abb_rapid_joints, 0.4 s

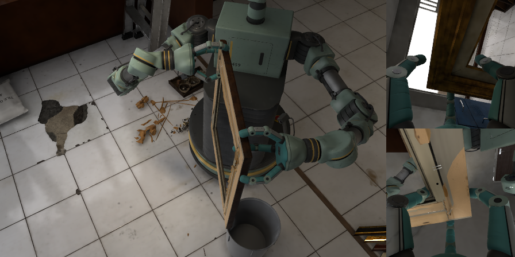R joints 76 39 -31 110 -55 74 82, 350 -60 1009, -34 94 -2, -70 -24 67, 75, tips 0 -49 146, 37 22 145, -39 22 146. L joints 92 30 -59 62 -56 56 158, 678 58 1012, 32 -95 3, -66 -25 -71, 106, tips 0 61 147, 53 -30 147, -53 -31 147. Torso joints 24. Camera 1131 64 1713, -57 -16 -81, -26 97 -1
T_ROB_R: MoveAbsJ [75.6,38.7,-31.3,109.7,-55.3,74.0,82.2], vmax, fine, tool0;
T_ROB_R: g_MoveTo 74.6;
T_ROB_R: Set_thumb [0.0,-48.5,146.2];
T_ROB_R: Set_index [36.7,22.0,145.4];
T_ROB_R: Set_middle [-38.8,21.8,145.8];
T_ROB_L: MoveAbsJ [92.5,30.0,-59.1,62.5,-55.7,56.3,157.9], vmax, fine, tool0;
T_ROB_L: g_MoveTo 106.1;
T_ROB_L: Set_thumb [0.0,61.2,146.7];
T_ROB_L: Set_index [52.8,-30.4,147.0];
T_ROB_L: Set_middle [-52.9,-30.5,147.0];
Set_torso [24.1];

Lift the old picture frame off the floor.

T_ROB_R: MoveAbsJ [75.7,38.6,-31.1,109.7,-55.6,74.1,80.8], vmax, fine, tool0;
T_ROB_R: g_MoveTo 60.0;
T_ROB_R: Set_thumb [0.0,-15.6,137.2];
T_ROB_R: Set_index [2.5,-6.7,126.4];
T_ROB_R: Set_middle [6.2,7.8,126.8];
T_ROB_L: MoveAbsJ [92.5,30.0,-59.1,62.6,-55.7,56.2,158.0], vmax, fine, tool0;
T_ROB_L: g_MoveTo 80.0;
T_ROB_L: Set_thumb [0.0,47.9,146.8];
T_ROB_L: Set_index [41.1,-23.1,147.0];
T_ROB_L: Set_middle [-40.1,-22.9,147.0];
